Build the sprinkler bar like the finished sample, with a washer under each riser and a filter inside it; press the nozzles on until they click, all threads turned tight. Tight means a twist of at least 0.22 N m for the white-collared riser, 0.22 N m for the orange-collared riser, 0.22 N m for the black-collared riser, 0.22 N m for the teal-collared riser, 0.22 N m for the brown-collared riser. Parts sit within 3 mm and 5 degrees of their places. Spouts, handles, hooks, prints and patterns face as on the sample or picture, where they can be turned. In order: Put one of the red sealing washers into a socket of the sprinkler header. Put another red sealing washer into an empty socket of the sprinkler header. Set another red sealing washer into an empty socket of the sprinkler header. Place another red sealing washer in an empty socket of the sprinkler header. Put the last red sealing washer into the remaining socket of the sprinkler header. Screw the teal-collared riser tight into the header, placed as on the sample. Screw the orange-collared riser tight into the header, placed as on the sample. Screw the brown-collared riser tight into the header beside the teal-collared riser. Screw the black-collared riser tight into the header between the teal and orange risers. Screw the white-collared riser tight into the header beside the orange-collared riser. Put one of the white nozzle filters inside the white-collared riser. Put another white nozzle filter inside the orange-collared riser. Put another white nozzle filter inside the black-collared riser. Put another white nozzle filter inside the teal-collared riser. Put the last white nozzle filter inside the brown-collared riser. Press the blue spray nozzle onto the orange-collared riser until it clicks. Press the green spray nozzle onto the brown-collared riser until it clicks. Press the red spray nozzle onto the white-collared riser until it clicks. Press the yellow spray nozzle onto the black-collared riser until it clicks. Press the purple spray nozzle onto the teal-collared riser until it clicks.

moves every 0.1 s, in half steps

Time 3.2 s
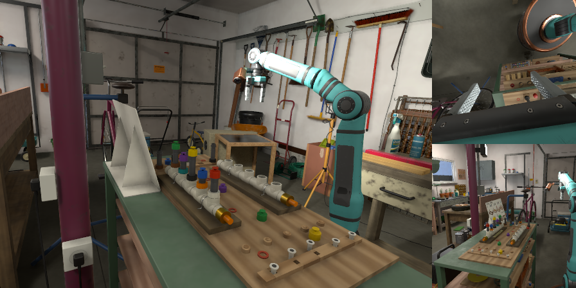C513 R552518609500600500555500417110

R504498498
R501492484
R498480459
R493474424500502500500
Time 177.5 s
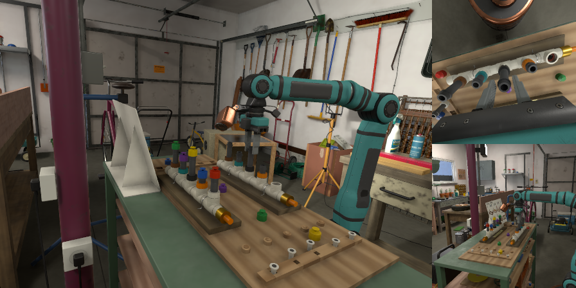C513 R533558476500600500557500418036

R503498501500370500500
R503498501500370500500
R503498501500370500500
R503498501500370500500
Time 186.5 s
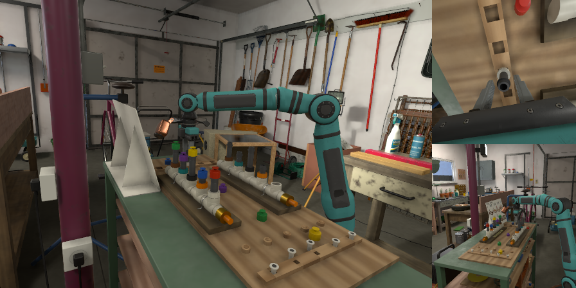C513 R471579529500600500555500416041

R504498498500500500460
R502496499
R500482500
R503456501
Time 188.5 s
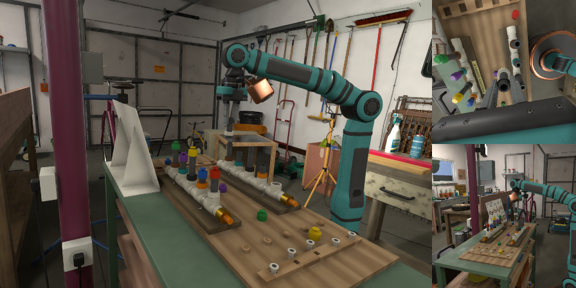C513 R515534483499600501580500560026

R593492406499412498500
R591500406499414498500
R591506406499418498500
R589516407499422498500
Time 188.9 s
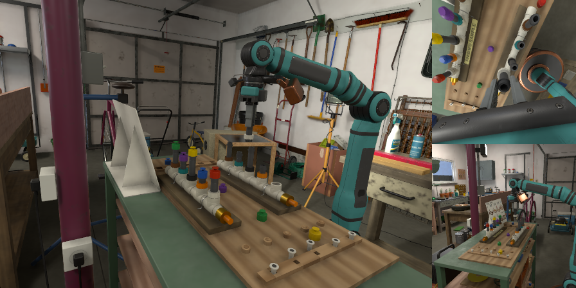C513 R531533466499600501537499593026

R588530410499426498500
R585544413497428499500
R575558425497436499500
R559574441499444498500
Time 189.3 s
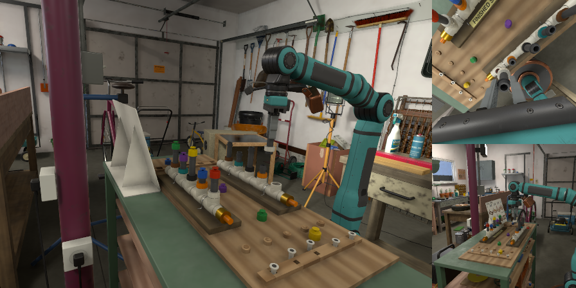C513 R546540451499600500493500600026

R539574460499456498500
R523564478499470498500
R511544490500482500500
R505526497
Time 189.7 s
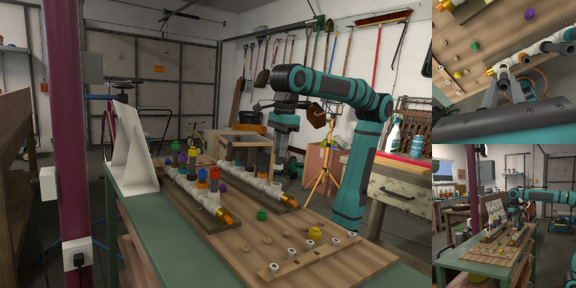C513 R551552446500600500471500596026

R503512501
hold
R501500502
hold
hold
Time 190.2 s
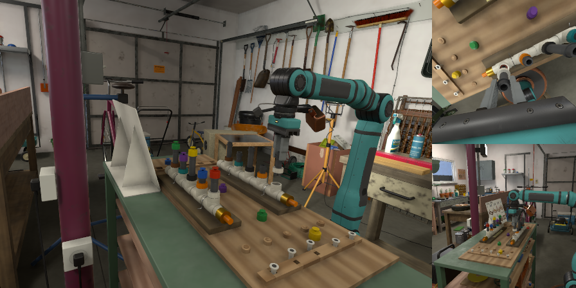C513 R551554446500600501470499595026

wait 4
R502498504
hold
hold
hold
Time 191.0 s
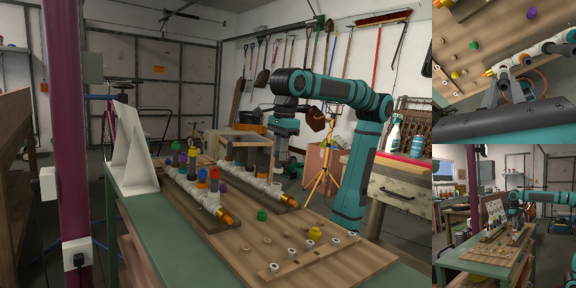C513 R551554446500600501470499595026

R500512500
R500524500
R500532500
R503530501
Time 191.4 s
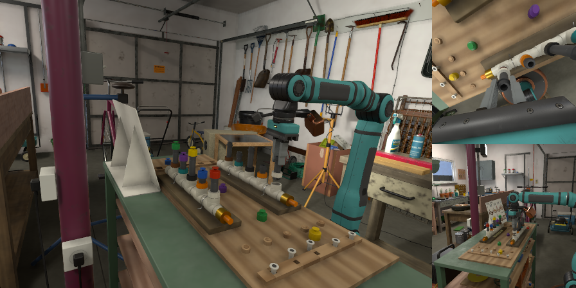C513 R551558446500600501470499595026

R503524501
R503520501498500501500
R501514502
R501510502
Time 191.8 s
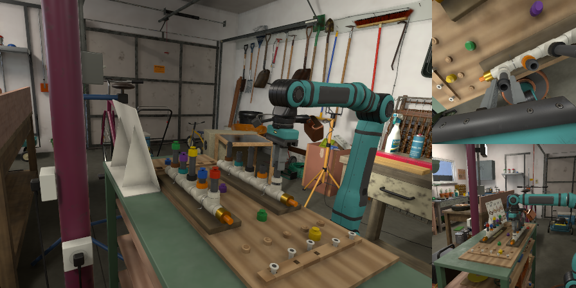C513 R551562446500600500470500595026

hold
hold
R501500502499546498500
R501500502499590498500
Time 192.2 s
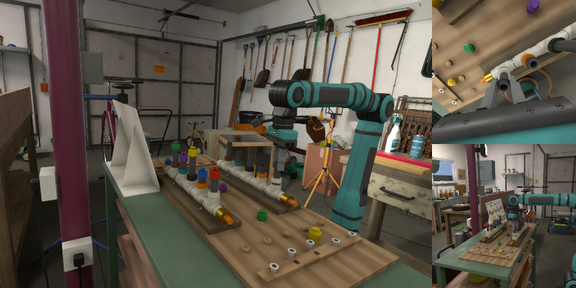C513 R551563446500600500485500599026

R501500502500622500500
R501500502500630500500
R501500502498632501500
R501500502498632501500
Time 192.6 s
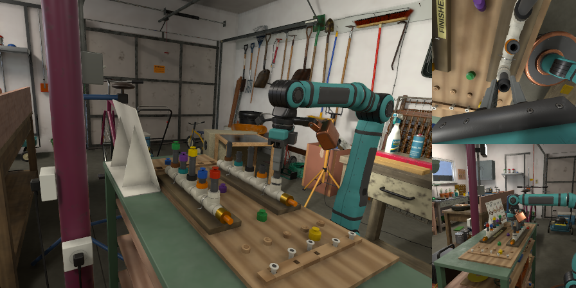C513 R551563446500600500552500586026

R502500504498632501500
R502500504498632501500
R502500504498632501500
R502500504500632500500
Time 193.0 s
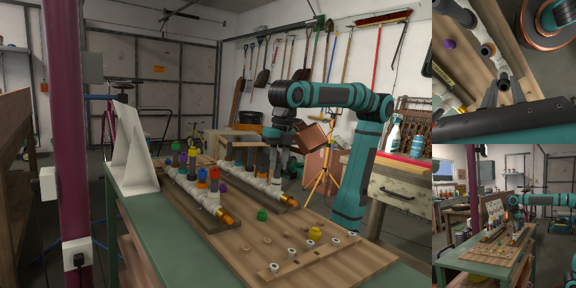C513 R551563446500600500599500511026

R502500504500632500500
R504500503500632500500
R504500503501632502500
R504500503501632502500
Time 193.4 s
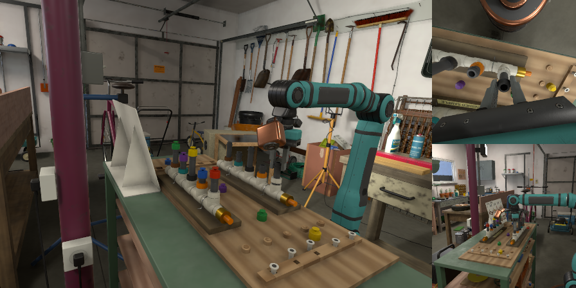C513 R551563446500600500576500435026

R504500503500632500500
R504500503500632500500
R504500503500632500500
R504500503500632500500
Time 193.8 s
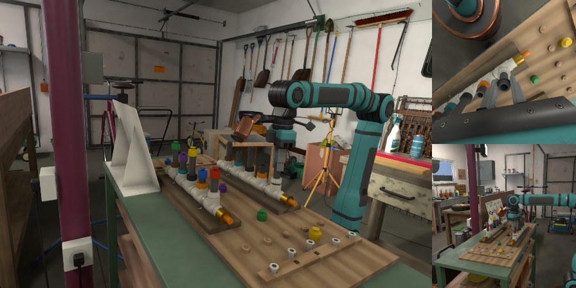C513 R551563446500600499504499400026

R503500501500632500500
R503500501502632499500
R503500501502632499500
R503500501500632500500
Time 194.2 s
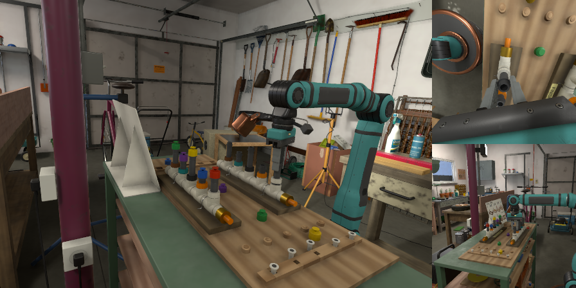C513 R551563446500600500430499429026

R503500501500630500500
R503500501500630500500
R503500501500630500500
R503500501500632500500
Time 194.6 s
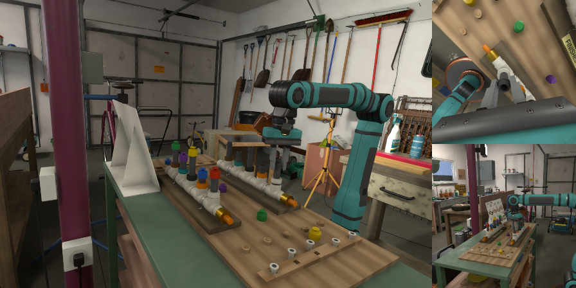C513 R551563446499600500400499502026

R503500501500632500500
R503500501500624500500
R501500502500584500500
R501500502500542500500
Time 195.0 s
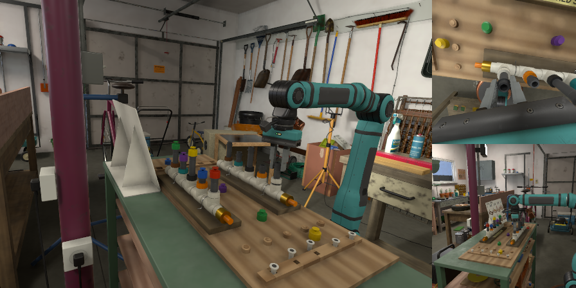C513 R551563446500600500423500563026

hold
hold
hold
R503500501500454500510
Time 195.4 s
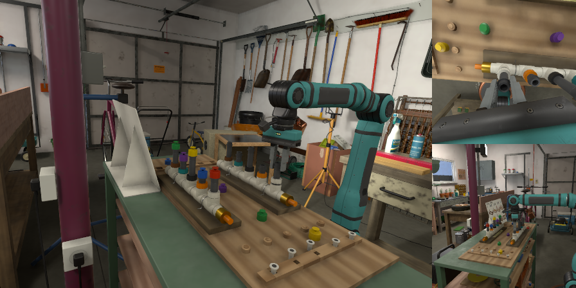C513 R551563446500600500424500565028

R503500501500410500500
R503498501500378500500
R501496502500370500500
R501496502500370500500
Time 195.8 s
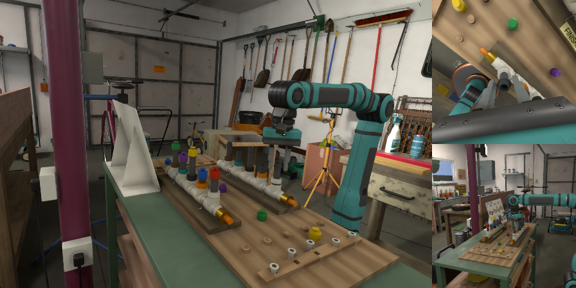C513 R551563446500600500400500497036

R501498502500370500500
R503498501501370502500
R503498501499368503500
R503498501498370501500
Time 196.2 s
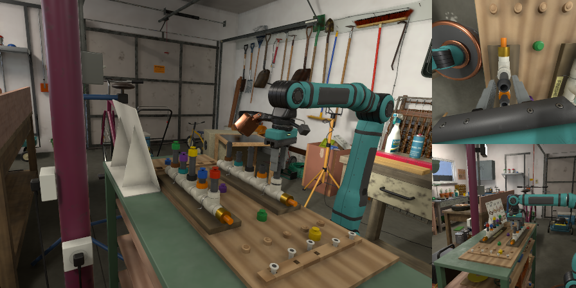C513 R551563446500600500434500425036

R503498501500370500500
R501498502500370500500
R501498502498370501500
R501496502498370501500
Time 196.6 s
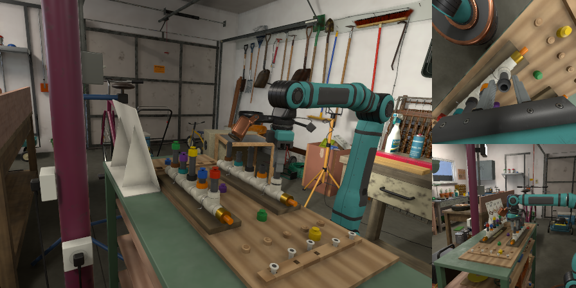C513 R551563446500600500509500400036

R503498501498370501500
R503498501500370500500
R503498501500370500500
R501498502500370500500
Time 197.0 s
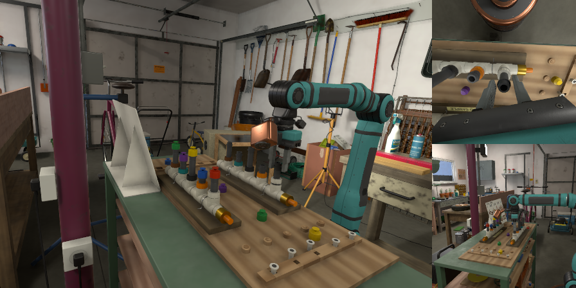C513 R551563446500600500579500438036

R501498502500370500500
R501498502500370500500
R503498501499370498500
R503498501499370498500
